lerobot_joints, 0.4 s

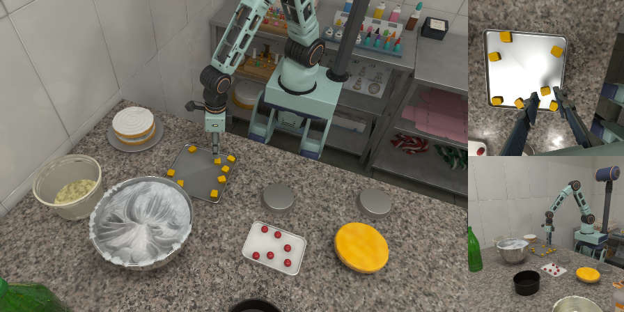R joints 24 23 0 119 1 38 42, 413 -174 944, 2 0 -100, -92 -38 -2, 36. Torso joints 383. Base. Camera 1096 137 1784, -61 -22 -76, -37 93 3
{"j1.pos": 24.3, "j2.pos": 22.7, "j3.pos": -0.5, "j4.pos": 118.7, "j5.pos": 1.0, "j6.pos": 37.6, "j7.pos": 42.2, "grip.pos": 26, "t1.pos": 382.5, "forward.pos": 0.0, "left.pos": 0.0, "turn_left.pos": 0.0}

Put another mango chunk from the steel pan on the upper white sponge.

{"j1.pos": 24.1, "j2.pos": 24.1, "j3.pos": 0.9, "j4.pos": 117.9, "j5.pos": -0.8, "j6.pos": 38.2, "j7.pos": 44.8, "grip.pos": 26, "t1.pos": 382.2, "forward.pos": 0.0, "left.pos": 0.1, "turn_left.pos": 0.0}
